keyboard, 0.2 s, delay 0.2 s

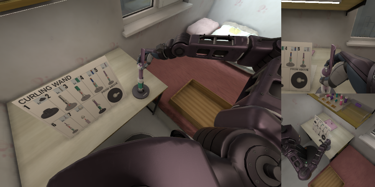R 1 342 364, -56 79 -26, -42 0 91, 28, tips 13 17 104, 20 57 105, 5 59 105, -9 35 47, -18 35 43. Base. Camera 1361, 0 87 50, 100 0 0

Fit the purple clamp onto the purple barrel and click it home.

> r6 x15
